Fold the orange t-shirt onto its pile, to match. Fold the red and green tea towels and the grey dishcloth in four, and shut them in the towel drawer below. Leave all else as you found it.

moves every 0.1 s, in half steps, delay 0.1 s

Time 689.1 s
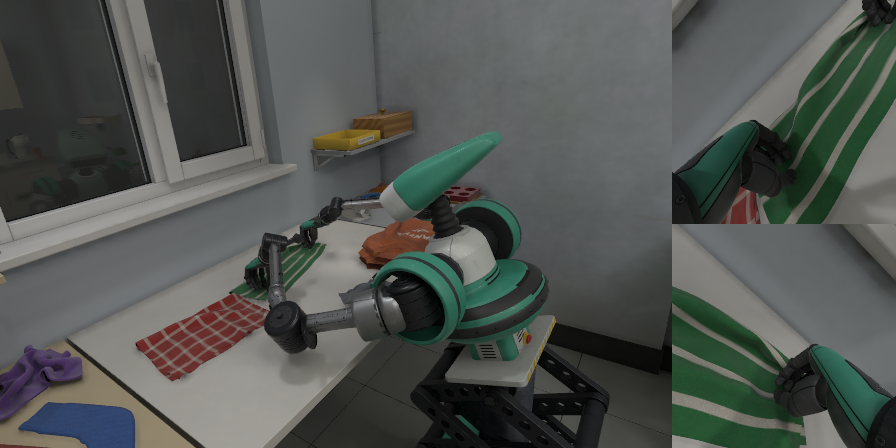C520 R455661629482598511416479550004t515537624i521556625m504557625r488557622l472559609e567615589 L425662552496600504569505428014t515468624i521438626m504439625r487438621l472436609e459638451

R500502500 L502506499
L500508500
R502502499t500498501i500501500m500501500r500501500l500501500 L502506499
R503504501497500499500 L506506498
R504502500t500494501i500504500m500503500r500503500l500504500 L509506496
R506502500499500498500t499493501m500503500l500503500 L511506496t502502501
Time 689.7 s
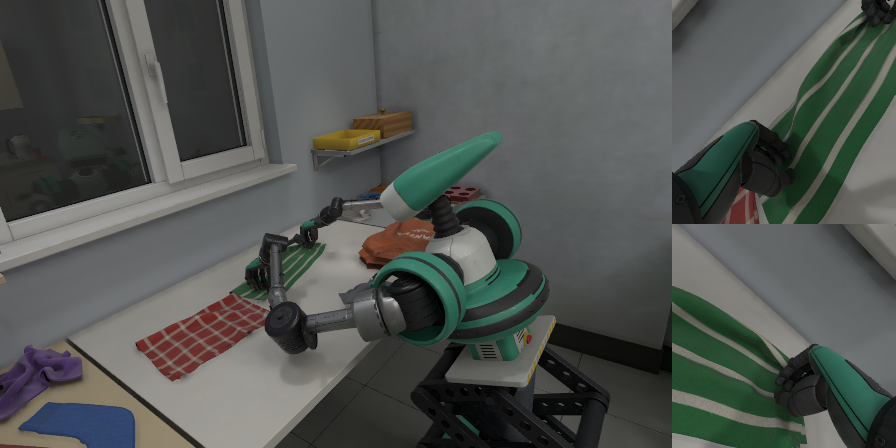C520 R456661629482598510416479550004t516538624i521557625m504558625r488558622l472560609e567615589 L426662552496600504569506428013t514466624i521438626m504439625r487438621l472436609e459638451

R506502500499500498500t499489501i500505500m500505500r500505500l500505500 L513504495t502503501
R506504500t499490501 L510504494t502504501
R506504500499500496500t499488501i500504500m500504500r500504500l500504500 L510506494
R508504499t500489501i500503500m500503500r500503500l500503500 L512506493t501504501i500501499
R507504497t500487501i500505500m500505500r500505500l500504500 L515506494t501505501
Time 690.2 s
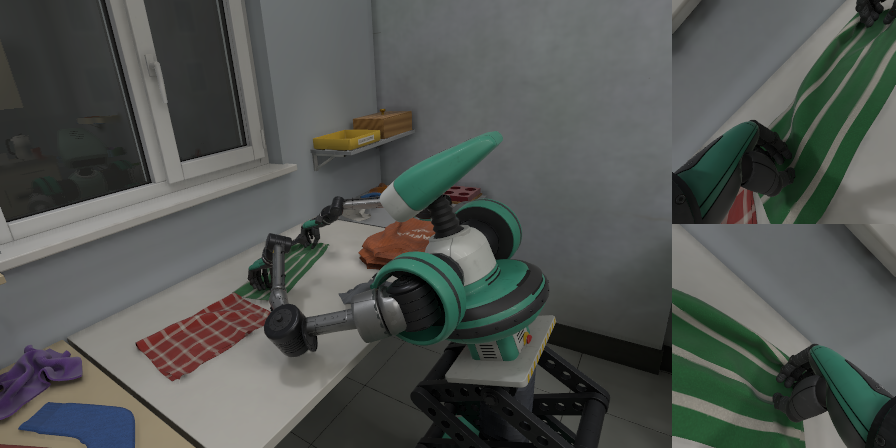C520 R457661629484598509415481550018t515530624i521563625m504563625r488564622l472566609e568615590 L429662551496600504569506428012t515466624i521438626m504439625r487438621l472436609e459639449

R508506499499500498500t500489501 L515504494
R510506498499500496500t500488500i500505500m500505500r500505500l500505500 L515504494
R512506498t500489500 L517506494t501505502i500499501
R512506498499500496500t500487500i500504500m500505500r500504500l500505500 L517506494
R512506498 L518506491
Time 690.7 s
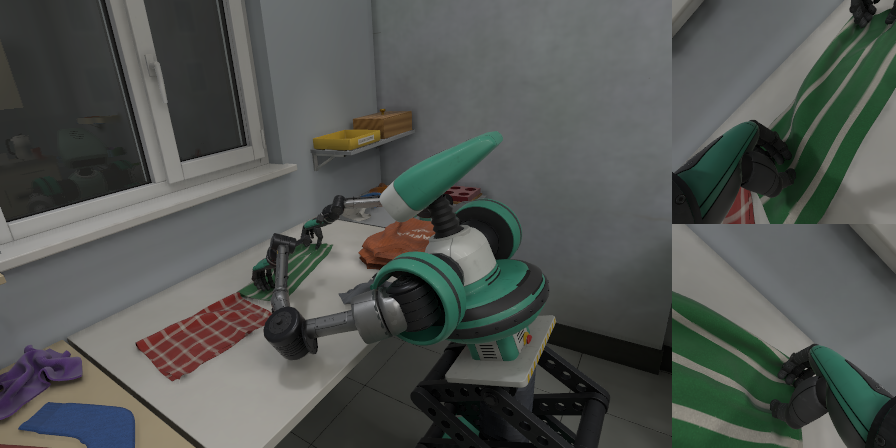C520 R460661628485599509415483550035t515520624i521570625m504570625r488571622l472572609e570614590 L433662549496600504569506428014t515467624i521439625m504439625r487438621l472436609e459640448

R511506496497500497500t500490500i500504500m500505500r500504500l500504500 L518506491t500505501
R513506495r500503500 L518506491
R514506497499500496500t500491500i500505500m500504500r500505500l500505500 L520506490
R516506496499500496500t500493501 L520506490
R514506492499500496500t500493501i500505500m500504500r500505500l500505500 L520506490
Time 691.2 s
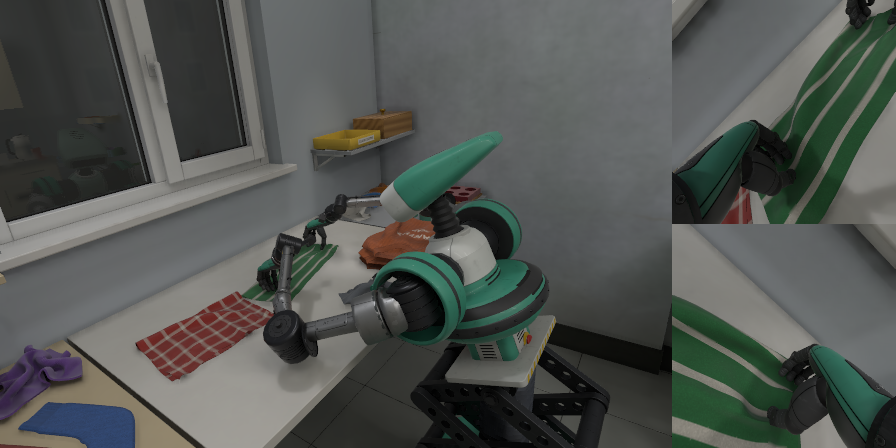C520 R463661627488599507415486550049t515511624i521576625m504576625r488576622l472579609e572614591 L438662547496600504569506428015t515468625i521438626m504439625r487438621l472436609e459641446

R514508492499500496500 L520506490
R513508495499500496500t501494500i500505500m500505500r500504500l500504500 L519506488t501504500
R515508494r500503500 L519506488
R514506492499500496500t500493500i500505500m500505500r500505500l501502500 L519506488
R514506492l501502500 L519504488
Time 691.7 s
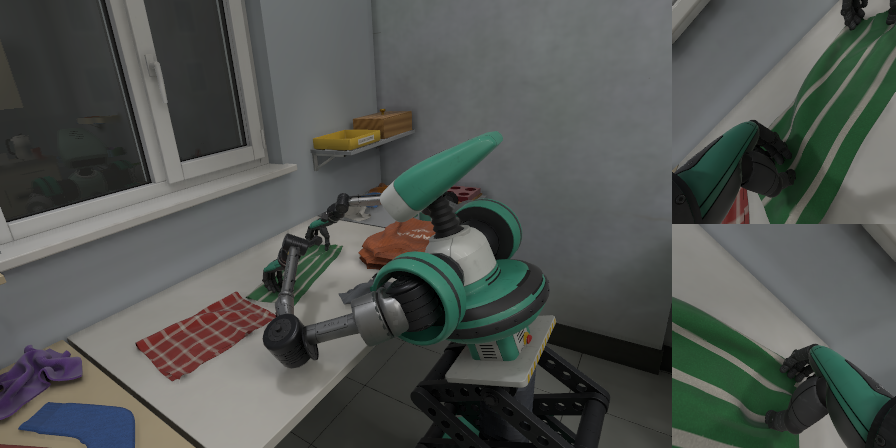C520 R466661625491599505414489550060t515507624i521582625m504582625r488582622l472584609e575613592 L442662545496600504569506428015t515468624i521438626m504439625r487438621l472436609e459642443

R512506493497500499500t500493500i500504500m500505500r500505500l501503500 L519504488
R512506493497500499500r500503500 L518506486
R512504491499500498500t500494499i500504500m500504500r500504500l500502500 L518506486
R513504491t500496499 L518506486t501503501
R512504491t501495499i500505500m500504500r500505500l500503499 L517506487
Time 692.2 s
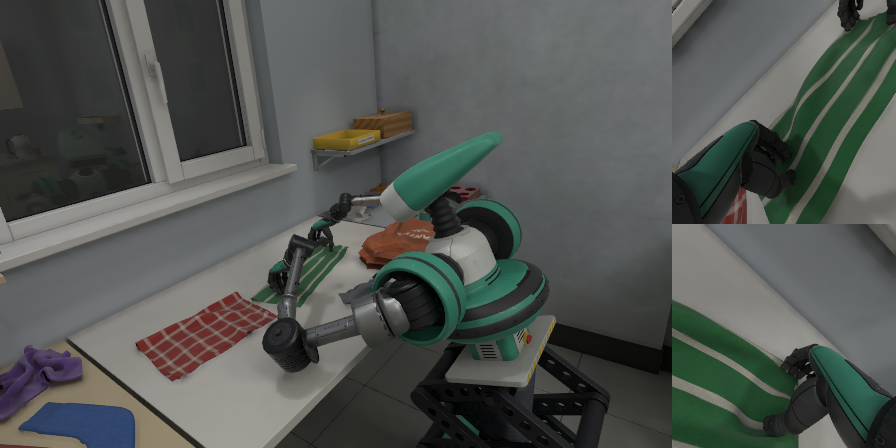C520 R469661623493600504414492551073t515500624i521588625m504588625r488588622l473588609e578613593 L447662542496600504569506428015t515468624i521438626m504439625r487438621l472436609e459643441

R510504494 L517506487
R510504492t500495500i500505500m500505500r500505500l500504499 L515504488
R510504492 L515506488
R508504493t500495500i500505500m500505500r500504500l500504499 L513506489
R506504493t500497500l500505498 L513506489
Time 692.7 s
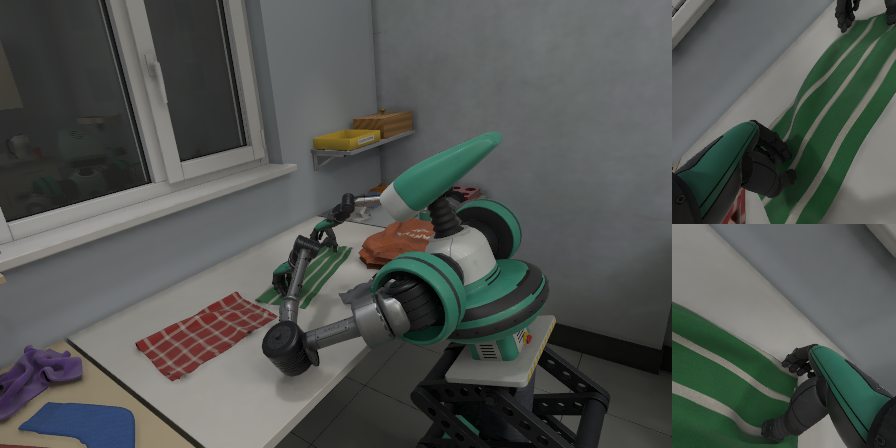C520 R472661621493600504414492551084t515495624i521594625m504594625r487595622l473593608e581613594 L451662539496600504569506428015t515468624i521438626m504439625r487438621l472436609e459643438

R506504493t501496500i499504500m501505500r500504500l499506497 L513504489
R507504495 L513506491t500504502
R507506495t501496499i500504500m500505500r500505500l500504498 L512506491
R504506494 L509506490
R504504494 L509506490
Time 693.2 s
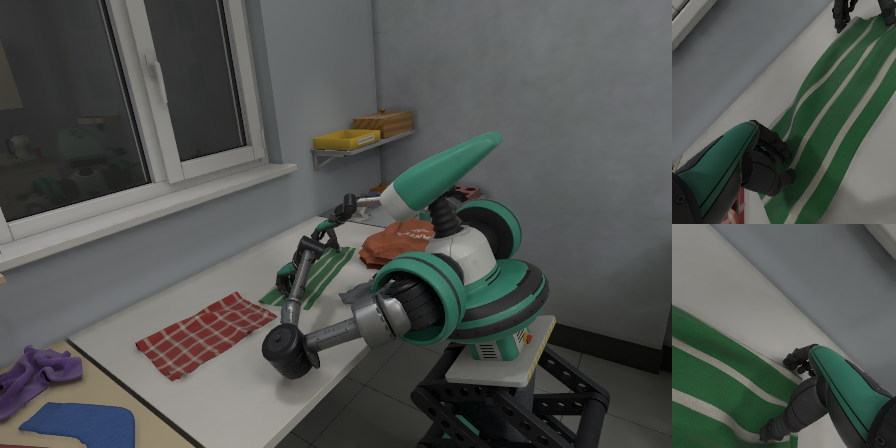C520 R473661620493600504414492551095t515490623i521601625m504600625r487601622l473598606e583613594 L454662537496600504569506428014t515467625i521438626m504439625r487438621l472436609e459644437

R506504493t501499500 L509506490
R508504493t501501501 L510506492
R510504492t501503501 L510506492
R509506495t501504501 L508506493t501505500
Rt501504501
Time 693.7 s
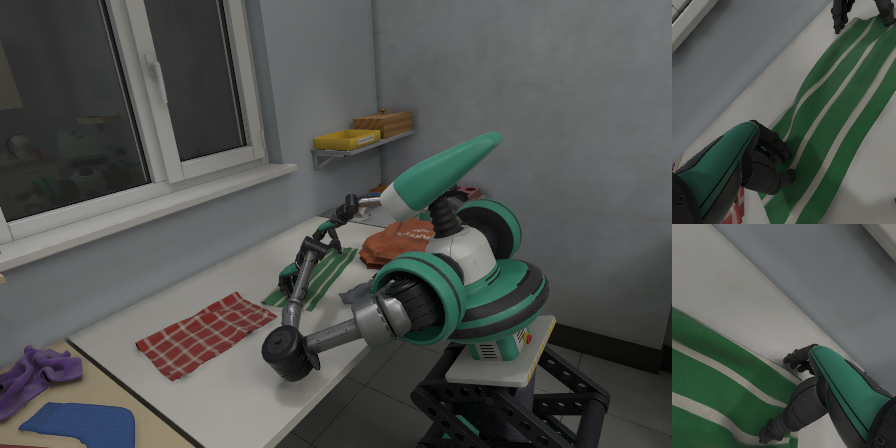C520 R475661618493600504414492551095t515491624i521602625m504602625r487602622l473600605e585613594 L456662535496600504569506428014t515467625i521438626m504439625r487438621l472436609e459644435

hold
Rt501503501 L500504500
hold
R500500500t501504501i500499500m500499500r500499500 L500498500t500505501i500499500m500499500r500499500l501499500
R500490500 L502488499
R500472500501500504500t500502501r500496500l500498501 L501472497t500506500i500497500m500497500r500497500l500497500
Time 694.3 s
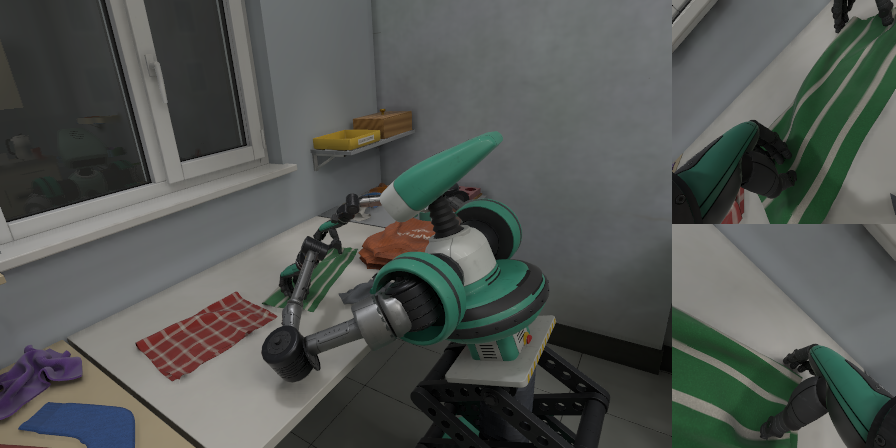C520 R476661618493600504414492551091t516495625i521601626m504601625r487601622l473600605e585613594 L456661534496600503569505428019t515472625i521438626m504438625r487437621l473435609e459644436

R503452497504500505500t499505501i500497501m500499500r500495500l500497502 L503454497t500501500r500498500l500498500
R508438493505500507500t499501499i500496500m500496500r500497500l500498501 L502444489499500498500t500499499i500497500m500497500r500497500l500497500
R513432491505500509500t500506501i500496501m500498500r500497500l500498501 L498440477
R521430488506502510500t500496499i500501499r500499500l499500500e532476500 L486440463499500496500t500500499i500497500m500497500r500497500l500497500
R528430483507502512500t500499499i500500499r500498500l500499501 L478442448497500497500t500501500
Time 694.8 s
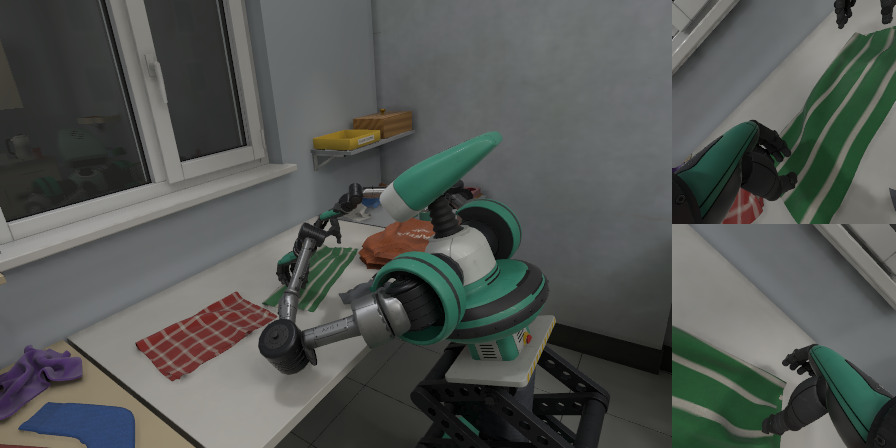C520 R478646616487599508415484551083t515499626i521597626m504598625r488596622l472597606e591609595 L455648530497600503569504427024t515473624i521434626m504434625r487433621l473431609e457639435

R533434479508504514500t500505500i500497500m500497500r500497500l500498501 L474446439496500495500t500503500i500497500m500497500r500497500l500497500
R536440477508504514500t500499499i500499500m500498500r500499500l500498501 L472452434494500496500
R541448478509504512500t500503500i500495500m500495500r500496500l500497501 L473456435494500496500t500503500i500497500m500497500r500497500l500497500e499472453
R545456478508502510500i500497500m500495500 L477458440
R550462479506502510500t500504500i500496500m500495500r500496500l500497501 L478460444496498495500t500502500i500498500m500497500r500498500l500497500
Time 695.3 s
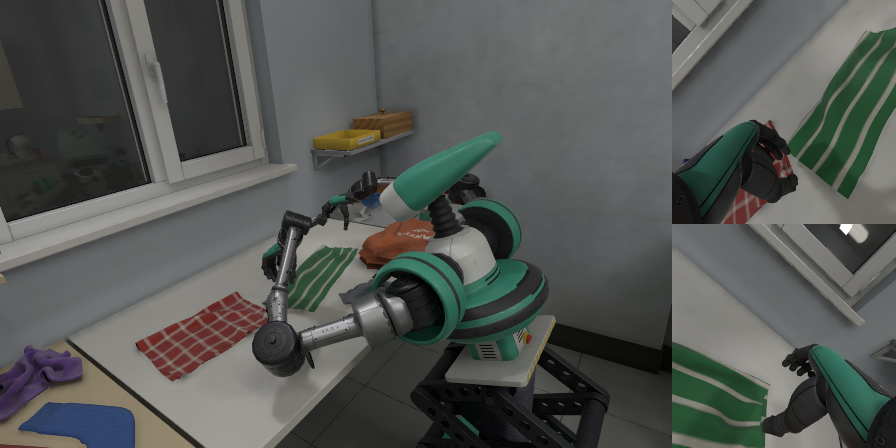C520 R488631611475596516419470551077t515501625i521592626m504594625r488592622l473593608e604607594 L449635514500600500569500427032t515476624i521430626m504430625r487429622l473427609e457632424

R557466480506504510500i500496500m500495500r500497500 L481464445496498495500t500502500
R566468481505504509500t500503500m500495500r500496500l500497501 L481466445494496496500t500503500i500498500m500498500r500498500l500498500
R574472480505504509500t500503500i500496500m500496500 L483468444494496496500
R576476481505502507500t500503500i500496500m500496500r500497500l500497501 L484472446496496495500t500502500i500498500m500498500r500498500l500498500e505478468
R573482483504502505500t500503500r500498500 L484476453496496495500e506472461
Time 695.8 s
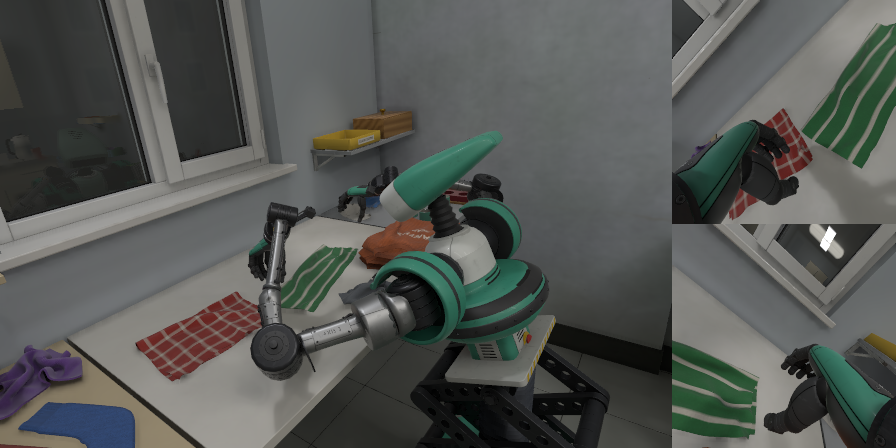C520 R505623606467592523424460552066t515505625i521587626m504587625r488587622l472589609e622610590 L444627500504600496571494430037t515479624i521427626m504427625r487427622l473425609e458628415

R561488487501502504500t500503500i500497500m500498500r500498500l500498500 L487484460496496495500t500501500i500498500r500498500e508474465
R546492491501502504500t500501500i500501500 L491488471497496497500t500501500l500499500
R530496495t500506500i500497500m500497500 L495494482
R514500497t500501500i500499500m500499500
Rt500503500i500498500m500499500 L499500498
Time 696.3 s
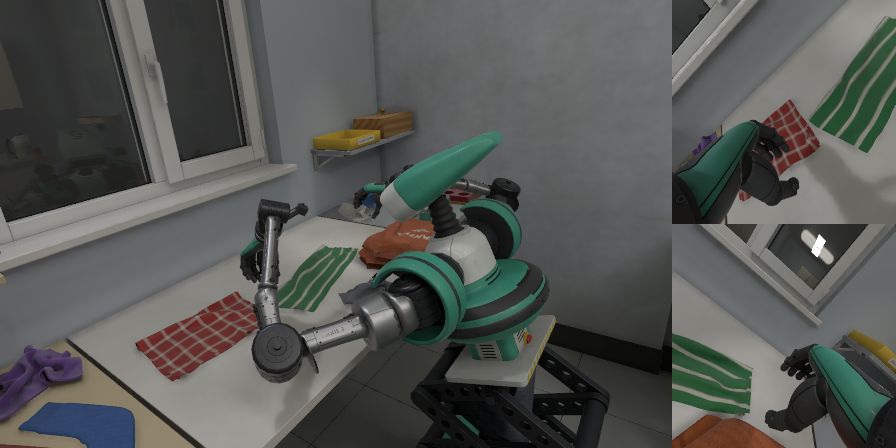C520 R515621604465590525426457552058t515510625i521584626m504584625r488585622l472587609e632613586 L443624493507600494572491431040t515480624i521425626m504426625r487425622l472423609e459624410

Rt500499500i500501500m500501500
hold
B498501500
B491504500
B481510500
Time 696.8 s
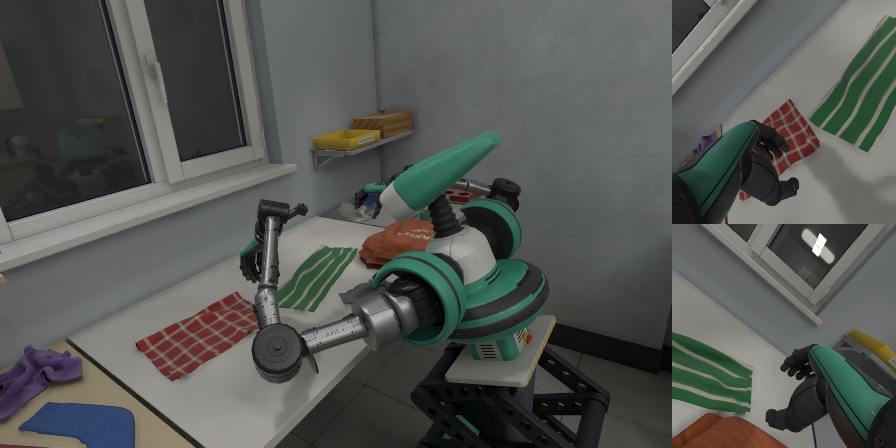C520 R515622604466591524426458552060t515510625i521584626m504584625r488585622l472587609e633613585 L443625492507600494572491431040t515480624i521425626m504426626r487425622l472423609e460624409

B471515500
B462519500
B454523500
B448527500
B443529499
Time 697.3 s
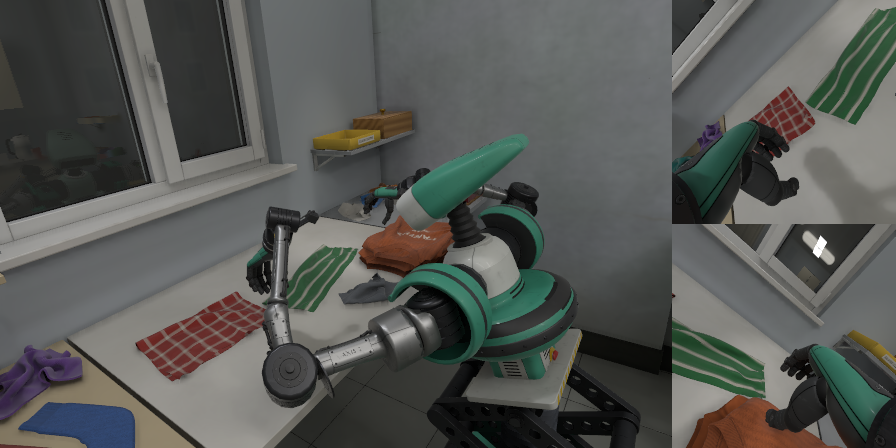C520 R525621583465591524426458552060t515510625i521584626m504584625r488585622l472587609e642613564 L453625471507600494572491431040t515480624i521425626m504426626r487425622l472423609e469624388

B439531500
L501498497 B437532500
B437532500
B440531499
B444529500
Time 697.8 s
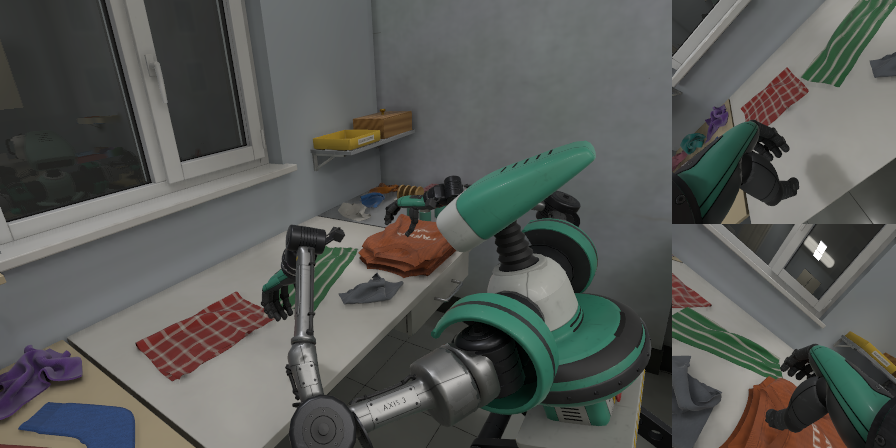C520 R540621550465591524426458552060t515510625i521584626m504584625r488585622l472587609e657613531 L468624438507600494572491431040t515480624i521425626m504426625r487425622l472423609e484624356

B449526500
B455523500
B463519500
B473514500
B483508500
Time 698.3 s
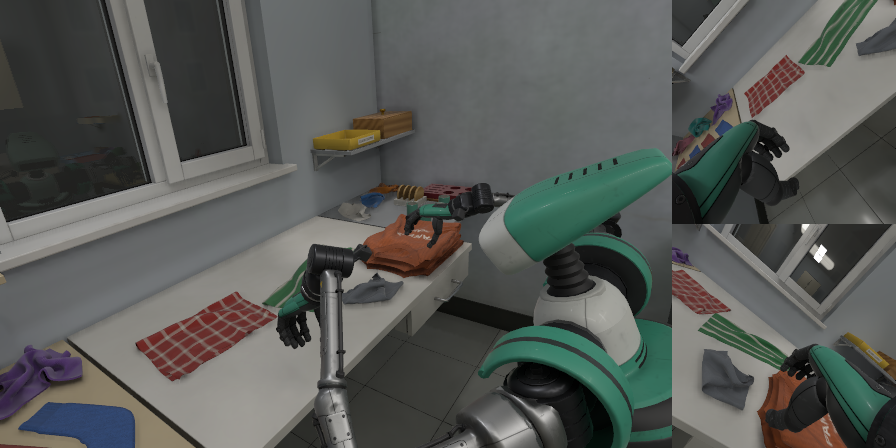C520 R550621527465590525426457552060t515510625i521584626m504584625r488585622l472587609e667613510 L478624416507600494572491431040t515480624i521425626m504426625r487425622l472423609e494624334

hold
hold
hold
hold
hold
